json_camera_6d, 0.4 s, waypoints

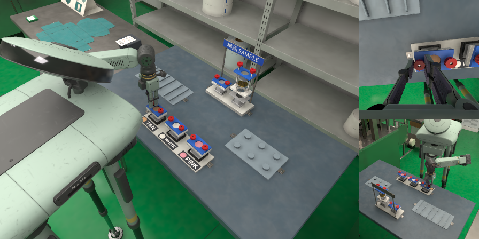R -131 -85 1179, 0 68 73, 59 59 -55, 24. Base. Camera 899, 0 -68 -73
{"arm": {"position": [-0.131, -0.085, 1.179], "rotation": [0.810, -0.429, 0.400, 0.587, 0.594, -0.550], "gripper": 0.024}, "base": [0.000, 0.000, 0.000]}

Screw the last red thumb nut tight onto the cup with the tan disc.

{"arm": {"position": [-0.131, -0.085, 1.179], "rotation": [0.867, -0.365, 0.340, 0.499, 0.636, -0.589], "gripper": 0.016}, "base": [0.000, 0.000, 0.000]}
